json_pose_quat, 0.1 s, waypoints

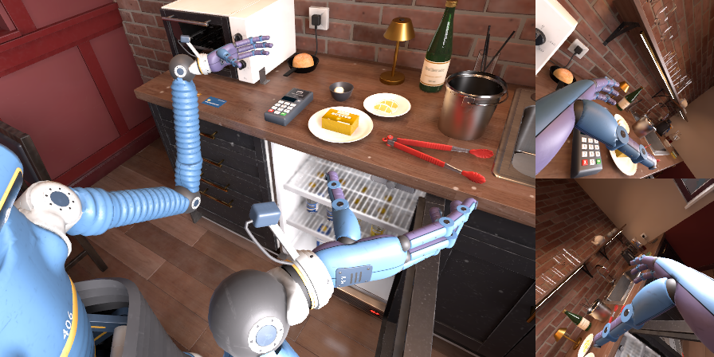R 733 -106 1209, 55 83 -2, 83 -55 0, 116, tips 15 -27 139, 25 143 127, 5 133 141, -11 112 137. L 656 591 1133, 71 -70 9, -70 -71 -4, 116, tips 15 27 139, 25 -143 127, 5 -133 141, -11 -112 137. Camera 551 -397 1533, 8 73 -67, 98 -19 -9
{"right": {"position": [0.733, -0.106, 1.209], "rotation": [0.330, -0.628, -0.338, -0.619], "gripper": 0.116, "thumb": [0.015, -0.027, 0.139], "index": [0.025, 0.143, 0.127], "middle": [0.005, 0.133, 0.141], "ring": [-0.011, 0.112, 0.137]}, "left": {"position": [0.656, 0.591, 1.133], "rotation": [0.268, 0.619, -0.270, 0.687], "gripper": 0.116, "thumb": [0.015, 0.027, 0.139], "index": [0.025, -0.143, 0.127], "middle": [0.005, -0.133, 0.141], "ring": [-0.011, -0.112, 0.137]}}

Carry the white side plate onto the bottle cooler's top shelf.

{"right": {"position": [0.757, -0.041, 1.182], "rotation": [0.351, -0.631, -0.396, -0.567], "index": [0.025, 0.142, 0.127], "middle": [0.005, 0.132, 0.141]}, "left": {"position": [0.664, 0.546, 1.101], "rotation": [0.183, 0.620, -0.284, 0.708], "index": [0.025, -0.143, 0.128], "middle": [0.006, -0.132, 0.141]}}
